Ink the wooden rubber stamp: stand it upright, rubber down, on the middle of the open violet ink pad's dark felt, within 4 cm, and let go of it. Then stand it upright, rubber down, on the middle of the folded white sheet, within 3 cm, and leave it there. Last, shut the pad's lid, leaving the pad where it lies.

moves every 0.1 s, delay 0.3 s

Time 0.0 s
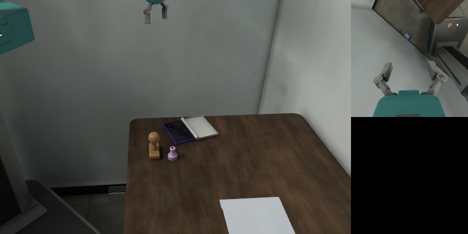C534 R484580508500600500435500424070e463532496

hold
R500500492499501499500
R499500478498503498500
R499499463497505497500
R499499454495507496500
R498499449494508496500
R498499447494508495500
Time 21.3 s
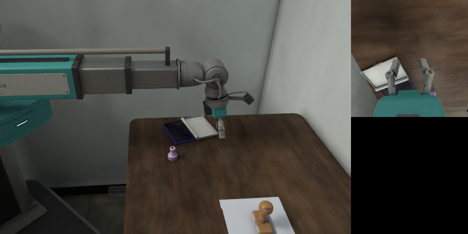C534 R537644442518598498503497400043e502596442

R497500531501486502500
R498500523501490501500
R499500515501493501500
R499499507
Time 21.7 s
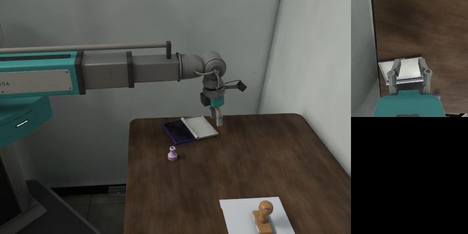C534 R535645460514599504532499405037e503596453

hold
R500500500500500500500
R500500500
R500501500
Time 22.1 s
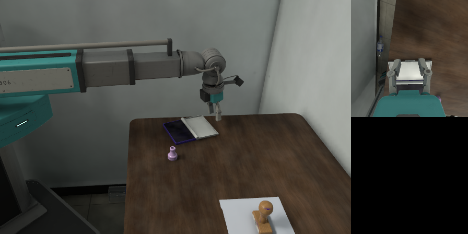C534 R534645465513599505540500409037e503596459

R500505499e500505499
R500513500e500513499
R500518500e500518500
R500518500e500518500
R500512500e500513500
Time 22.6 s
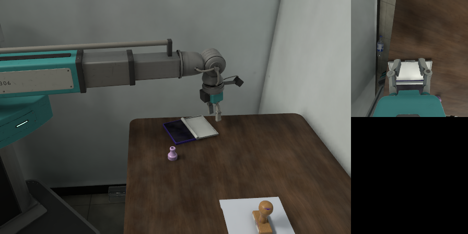C534 R534646465513599505540500409037e503597459

hold
hold
hold
hold
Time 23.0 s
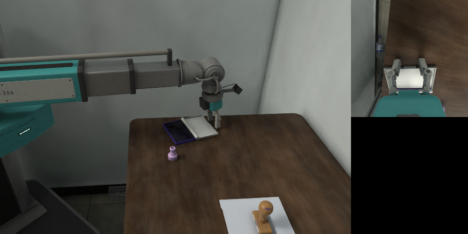C534 R534653465513599505540500409037e503604459

R498500499
R496500498500501500500
R495500498
R496500498
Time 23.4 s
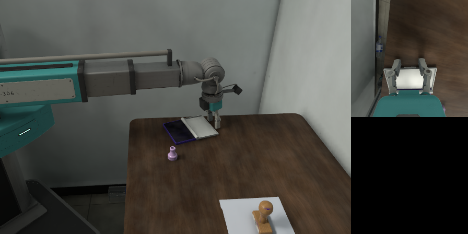C534 R534653465513599505540500409037e503604459

R497500499
R498500499500500500490
hold
R499500499
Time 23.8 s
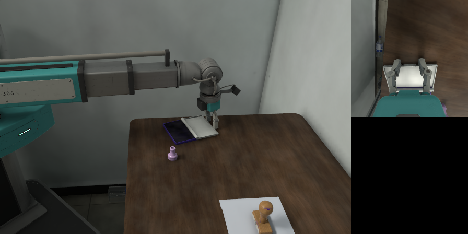C534 R533652465513599505540500408037e502604458

hold
hold
R500501499500500500497
hold
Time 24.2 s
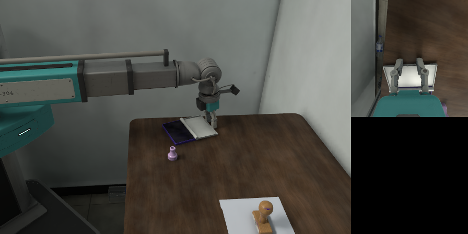C534 R532652464513599506540500408028e501604458

R500501499500500500496
R500501500500500500509
hold
hold
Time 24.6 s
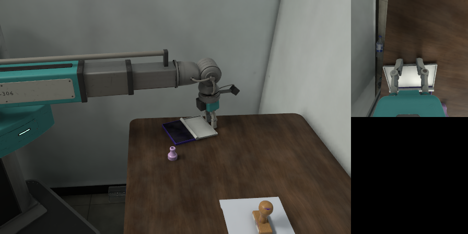C534 R532652464513599506540500408028e501604458

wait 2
R500498500
R500492500e500491500
R500483500e500483500
R499478500e500479500
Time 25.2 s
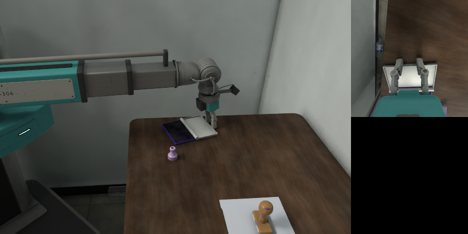C534 R532652464513599506540500408028e501604458

R500479500e500480500
R500486500e501486500
hold
hold
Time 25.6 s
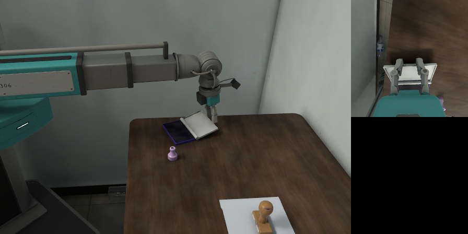C534 R532646464513599506540500408028e501598458

hold
hold
R499499499501500496500
R498497499503500492500
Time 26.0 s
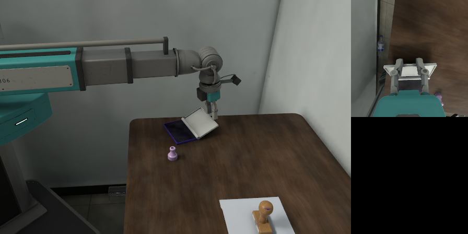C534 R532643464513599506540500408028e501595458

R497495499505500488500
R496493498507500486500
R494491497507500485500
R493489497507500484500
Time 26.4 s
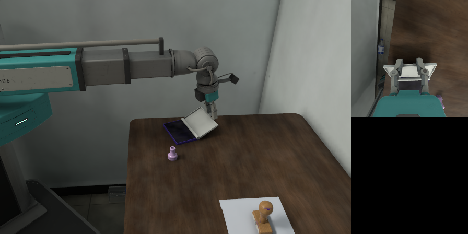C534 R531643464518598508540500408028e498595456

R491487496507500484500
R488485494507500484500
R482484492507500484500
R477484491506500485500
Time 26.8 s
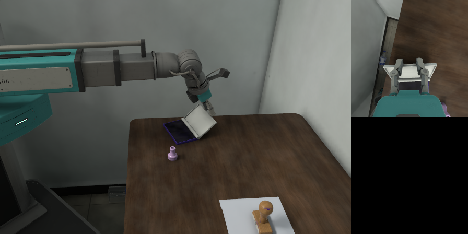C534 R529638463542589518540500408028e485595451

R475487490505500489500
R478491490503500493500
R487496493
R495499498500500499500
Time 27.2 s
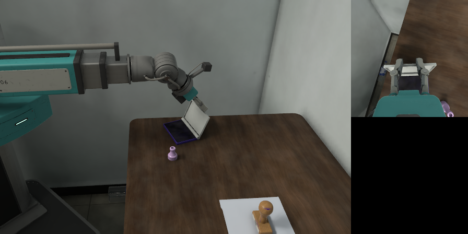C534 R521632460560576526540500408028e469595445

hold
hold
R498501499500500501500
R495503498499500503500
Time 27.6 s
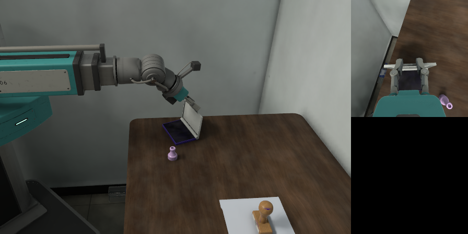C534 R516630457563573527540500408028e460595442

R493504497499500503500
R491504496499500503500
R489503495
R487503494499500502510
R485506493498500504505
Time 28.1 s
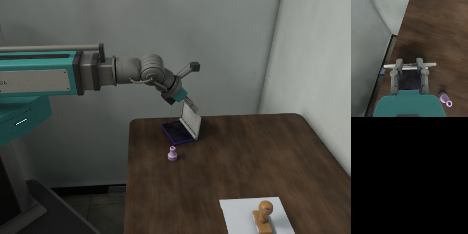C534 R514631457562574527540500408028e459595441

R481509492496500507500
R483512492495500510500
R487513494495500513500
R492513496495500514500
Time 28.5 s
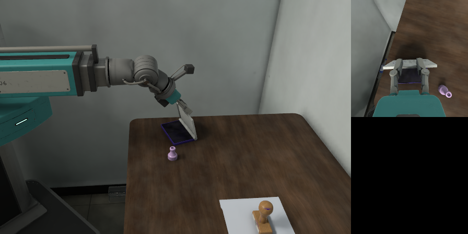C534 R509632454559577525540500408032e455595440

R494511498494500513500
R496511498494500513500
R497510499494500513500
R497507499495500512500
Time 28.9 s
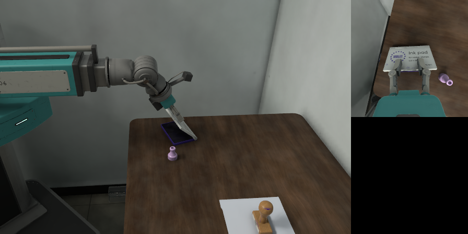C534 R503638452545587520540500408033e456595440

R496505499495500510500
R497503499497500506500
hold
hold
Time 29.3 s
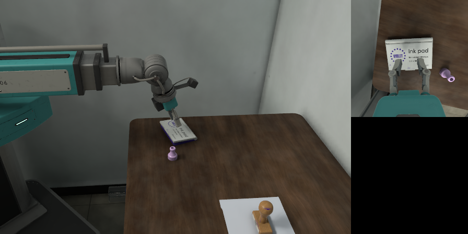C534 R501642451528595512540500408033e462595443

hold
R500505500e501505499
R500512500e501513499
R500517500e501517499
R500516500e501516500
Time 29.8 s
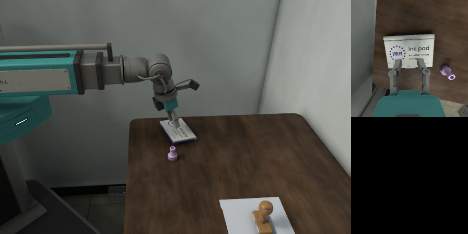C534 R500642451523597509540500408033e464595444

R500509500e501509500
hold
hold
R500501500
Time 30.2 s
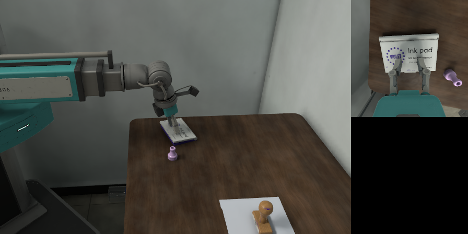C534 R500648451523597510540500408033e464601443

R500501500
hold
hold
R500498500502500496513
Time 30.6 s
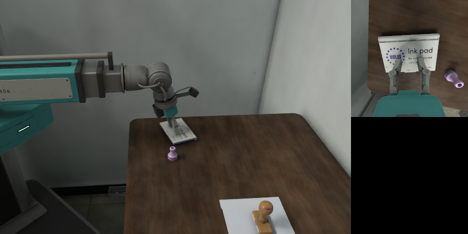C534 R500649451523597510540500408033e464601443

R498495499504500492527
R494494497504500491500
R491494496503500492534
R490495496503500493500
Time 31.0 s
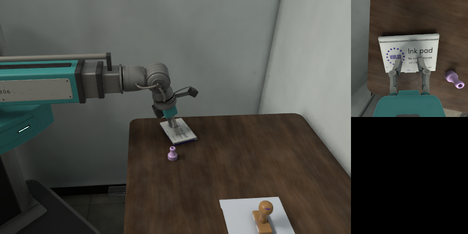C534 R500648451526596511539500408034e463601443

R490496496503500494500
hold
R498499499
hold
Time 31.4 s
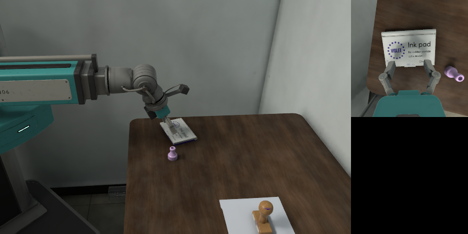C534 R496646449537591516539500408063e454601440

hold
R500497500
R500491500e500491500
R500483500e500484500
R500476500e499479500
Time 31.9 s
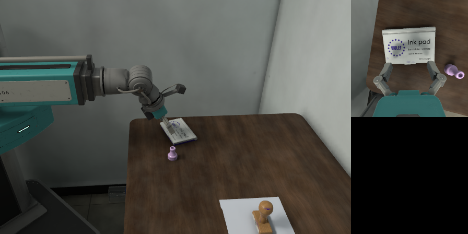C534 R495646449539591517540500408070e451601439

R500472500e497477499
R500471500e497478499
R500472500e499478500
R500477500e501478501
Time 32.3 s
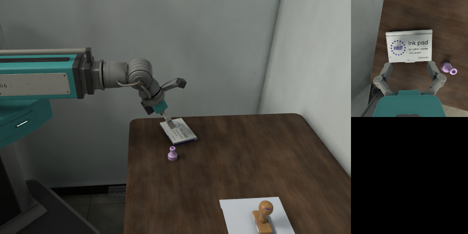C534 R496639449539591517539500408070e451595439

R500486500e502485501
hold
hold
hold
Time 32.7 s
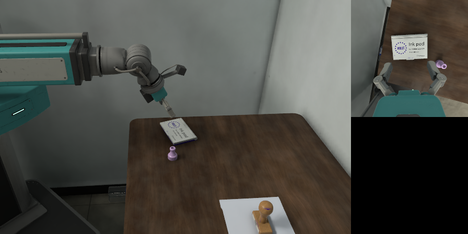C534 R495629449539590517539500408070e451585439

hold
hold
hold
hold
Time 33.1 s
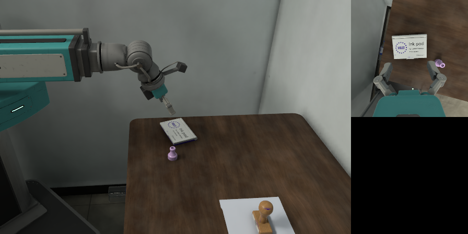C534 R495628449539591517539500408070e451584439

hold
hold
hold
hold
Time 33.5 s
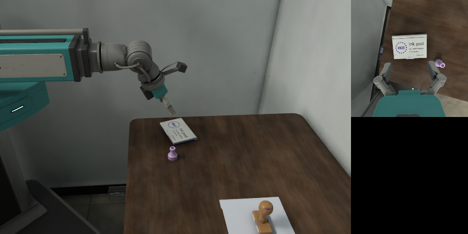C534 R495628449539591517539500408070e451584439

hold
hold
hold
hold
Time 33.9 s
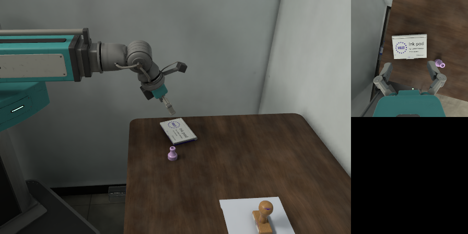C534 R495628449539591517539500408070e451584439

done
